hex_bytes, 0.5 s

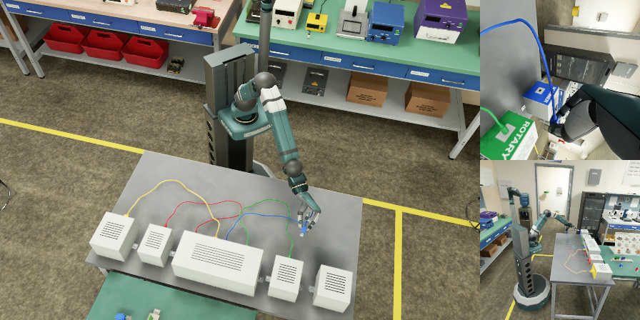R 257 1334 701, -31 56 -77, 93 0 -37, 3, tips 16 33 124, 16 58 126, 7 45 63. Base. Camera 2369, 0 79 61, 100 0 0

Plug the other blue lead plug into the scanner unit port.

B00C2BA3E7247FC777FFF800800800800800800800800800800800800
